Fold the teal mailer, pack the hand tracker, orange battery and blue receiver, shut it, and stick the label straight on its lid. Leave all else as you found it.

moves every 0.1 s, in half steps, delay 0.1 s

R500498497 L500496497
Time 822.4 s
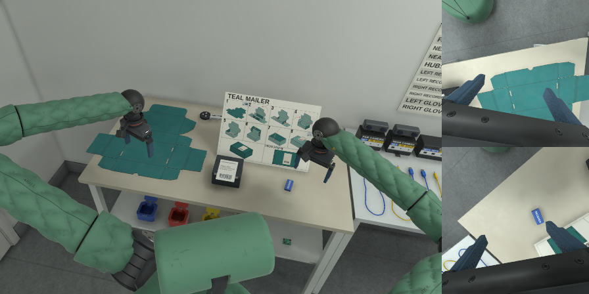C544 R593732459500600500418500557110e667692357 L429723476500600500418500557110e340644389

R500496497
L500498497500502500500
L502502499499504498500
L504506499500506497500e493528523
L506508501500508497500e489540527
L507512499499510496500e490546532
L508516501496512495500e489550534
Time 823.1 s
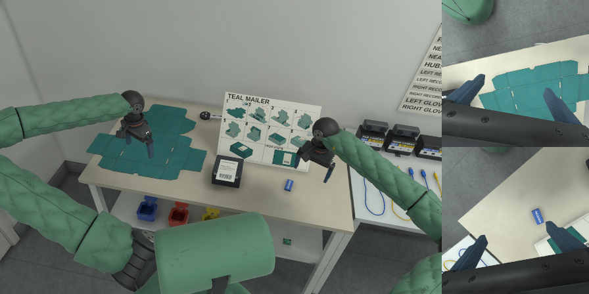C544 R593732459500600500418500557110e667692357 L430725476502600499421502561110e337649392

L513518503496516495500e489560540
L517520505498518494500e491564543
L521522506498520494500e492568548
L525522505498522494500e493576552
L531524506498526494500e497586559
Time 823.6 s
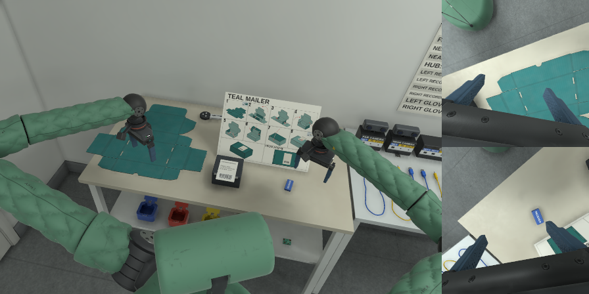C544 R593732459500600500418500557110e667692357 L434731478507600496431508572110e334664399

L538524508499528493500e504582562
L543524509499530493500e510582566
L549522509499532493500e513588570
L556520509499536493500e525586578
L560518510501536494500e530578578
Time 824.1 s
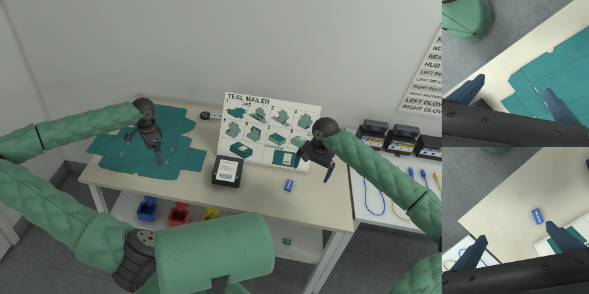C544 R593732459500600500418500557110e667692357 L445738481511599492454513588110e336684414

L564514509502536496500e539574582
L569508508502538496500e540570581
L573506507503540497500e548566585
L575502506506538498500
L576498505506538498500
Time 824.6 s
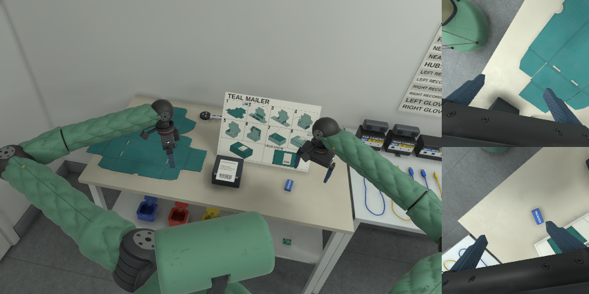C544 R593732459500600500418500557110e667692357 L462742484511599489486512598110e346700432

L578494504504538499500e564544582
Re494502508 L577490502506538501500e569534578
L575486501507538502500e569522575
L577480499508538501500
L576476498510536502500
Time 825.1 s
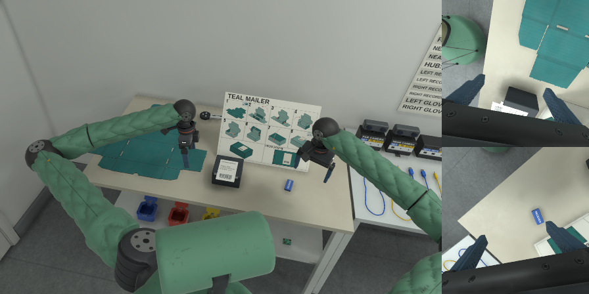C544 R593732459500600500418500557110e667692357 L481740485508599491520508598110e362707450

L564480497508532504500e565508558
L559478496508530504500e560500552
L553478495507526502500e561496546
L549480494505524503500e558498543
L542480494505520503500e553496537
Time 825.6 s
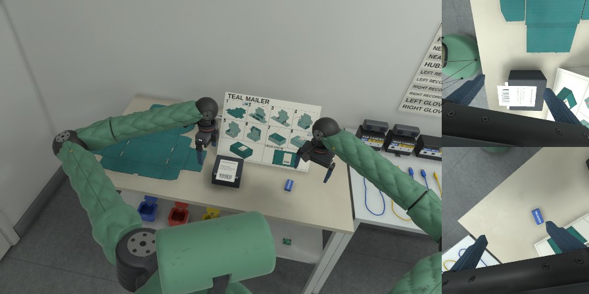C544 R593732459500600500418500557110e667692357 L497736485503600496545502589110e376707462

L535482495505516503500e545496530
L529484494505514503500e536496525
L522486495504512502500
L515492496504506502500
L507492496503502500500
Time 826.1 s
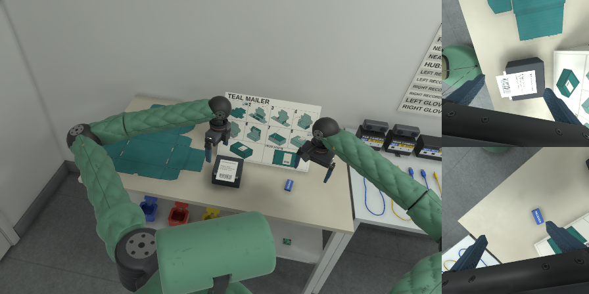C544 R593732459500600500418500557110e667692357 L505732485500600499557501582110e384705467

hold
hold
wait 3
L502494496
hold
L501494494
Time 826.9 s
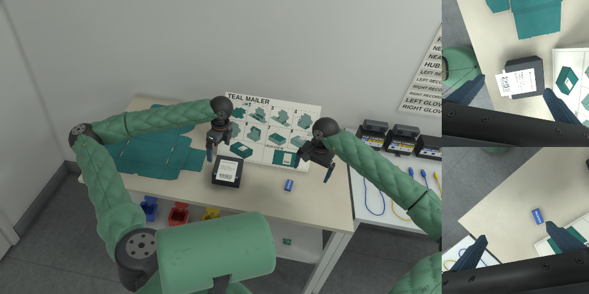C544 R593732459500600500418500557110e667692357 L505732484500600500557500582110e384705467

hold
hold
L506496495
L532496476
L563496454
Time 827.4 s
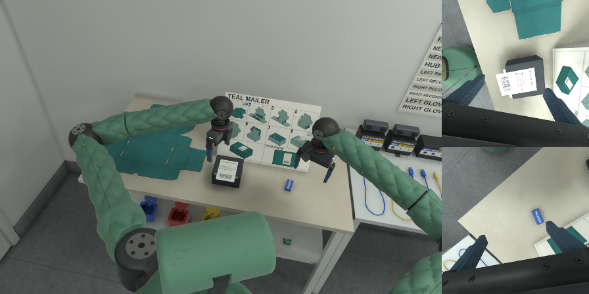C544 R593732459500600500418500557110e667692357 L506732484500600500557500582110e386705468

L580498440e578500542
L575498444e577498538
L545496463e550506524
L517498483e524506511
Le508508504
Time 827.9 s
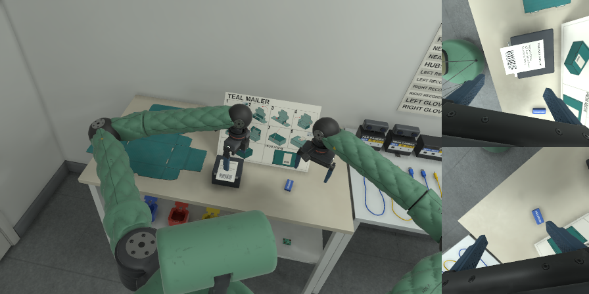C544 R593732459500600500418500557110e666692357 L522732473500600500557500582110e399705475

hold
hold
B498503502
B495510506
B491517510
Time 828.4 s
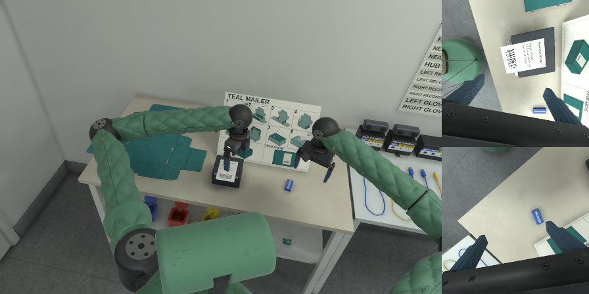C544 R592732460500600500418500557110e664692359 L521732473500600500557500582110e396705475

B487524513
B483530517
L497496497 B479537521
B476543525
B473548528
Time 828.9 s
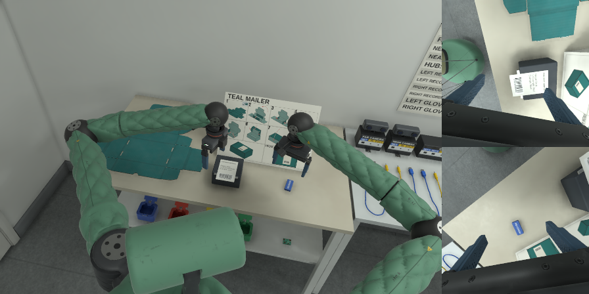C544 R565732467500600500415500552110e641692372 L493732475500600500551500586110e366705469

B471551530
B469555532
B466559535
B465560536
B465560535
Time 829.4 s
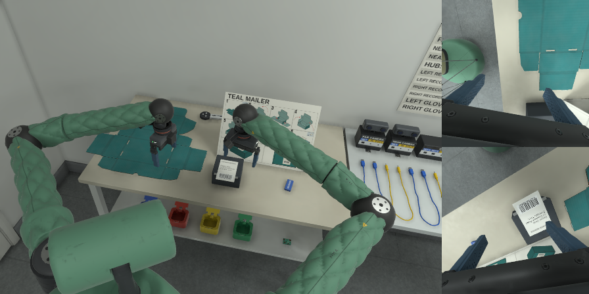C544 R514732476500600500409500542110e600692390 L442732476500600500542500591110e315705455

B466560535
B466560535
B467558535
B469554532
B470552531
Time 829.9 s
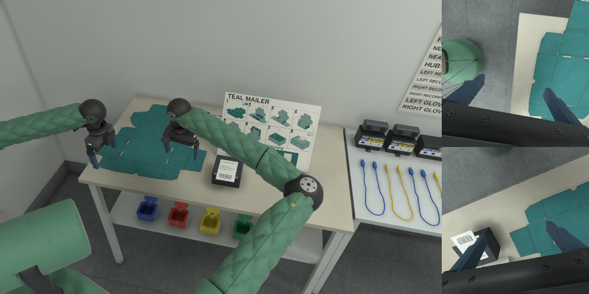C544 R458732479500600500405500530110e554692404 L386732470500600500530500595110e264705435

B474546527
B476542525
B480536521
B484529517
B487523513
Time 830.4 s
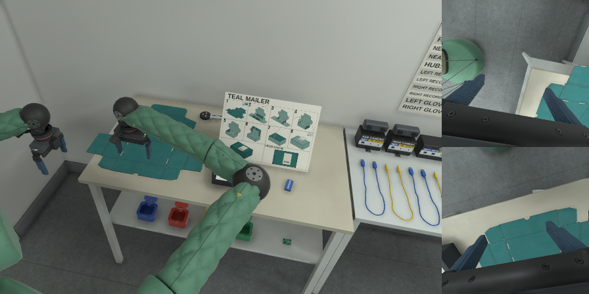C544 R418732477500600500402500522110e523692410 L347732462500600500521500598110e231705418

B491516509
B495509505
hold
hold
hold
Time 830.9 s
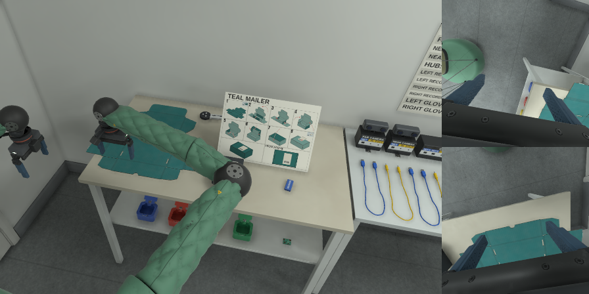C544 R408732476500600500402500520110e516692411 L337732459500600500519500598110e224705413

hold
R497496497
hold
R499498496500502503500
R496500493499502506500
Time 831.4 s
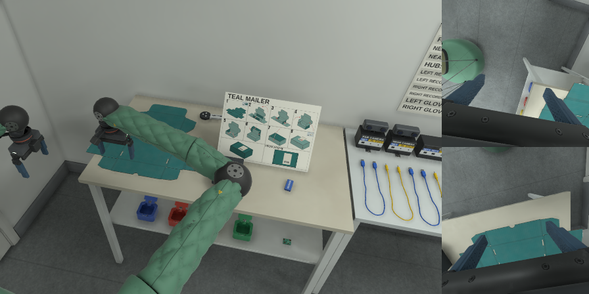C544 R407732476500600500402500520110e516692411 L336732459500600500519500598110e223705413

R491502492496504508500e497506503
R486502489496506511500e497504503
R479500486494510515500e498504501
R475502482494512518500e504512499
R471502480492514522500e506514498
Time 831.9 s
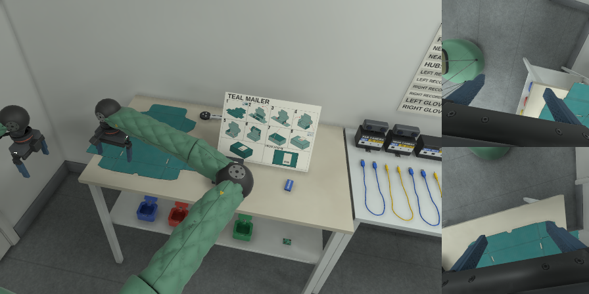C544 R404733473490599496404492526110e517692410 L337732459500600500519500598110e224705413

R468502480490514526500e507514496
R464500478487518529500e509514495
R460494476486522530500e509512495
R454490473482524532500e511512494
R453486471479528535500e512514493
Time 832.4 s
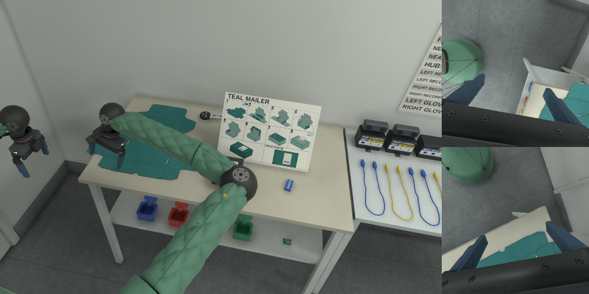C544 R394734468466594490414473543110e521693408 L337732459500600500519500598110e224705413

R453480474475530536500e514514491
R453474477470534540500e515516490
R452466480467536542500e517516489
R456460484464540542500e518516488
R458454490460544543500e520518486
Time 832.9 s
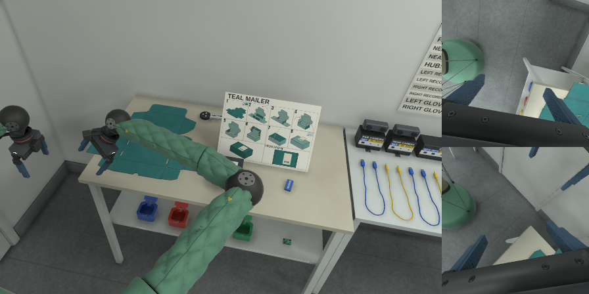C544 R381728463434573484442463572110e526694404 L337732459500600500519500598110e224705413

R465450498456546541500e520522486
R472446507452546542500e520522486
R480444516446548544500e519520485
R490446526443550544500e519518485 Le507508505
R502450537440554544500e520522484
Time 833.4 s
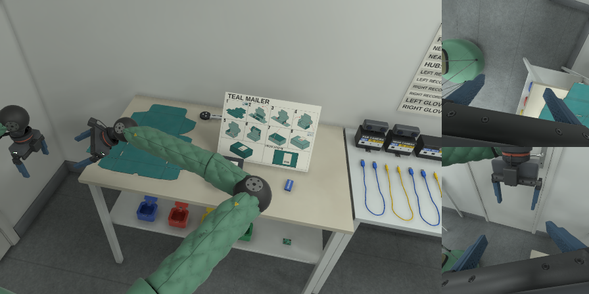C544 R374716464408539493488488599110e532697400 L337732459500600500519500598110e224707413

R514448548437556543500e520518484
R525468552434554543500e522528482
R538474562432556543500
R553490568429558543500
R563504568429558543500
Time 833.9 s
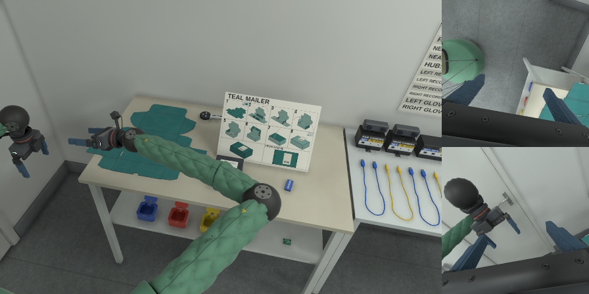C544 R379707479404508528529548583110e538698394 L337732459500600500519500598110e224706413

R577520569426560542500
R585532563428558541500
R595542557426560539500e519512479
R602550549426562539500e519510479
R608552538431564538500e516502479
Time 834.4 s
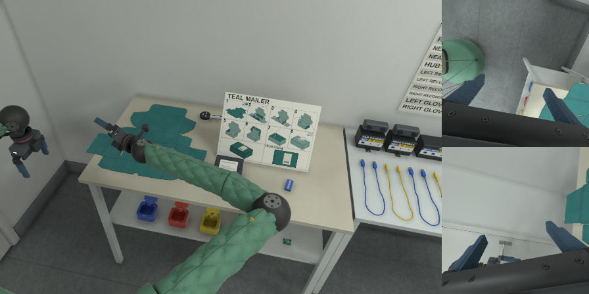C544 R400715496428510569528595516110e545701387 L337732459500600500519500598110e223705413

R615552527432566540500e516494479 Le507504505
R618546518436568542500e515482480
R617532505440570541500e512470483
R618536489445570540500e515480480
R617522479449572539500e514470479
